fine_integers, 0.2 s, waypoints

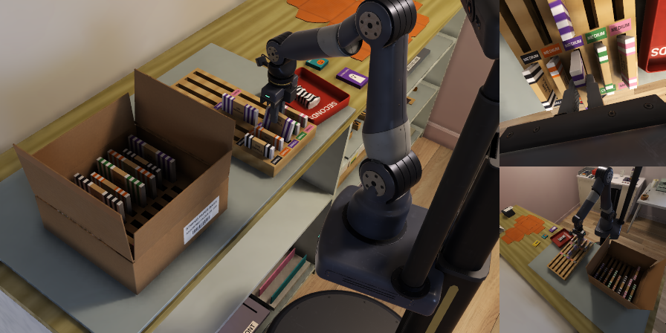R 398 -177 119, 0 -3 -100, -24 -97 3, 14. Base. Camera 66 1012 1121, 23 -68 -70, -93 -37 6
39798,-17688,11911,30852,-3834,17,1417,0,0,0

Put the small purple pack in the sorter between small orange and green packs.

39452,-17598,11182,30820,-3826,-255,1018,-8,-4,0
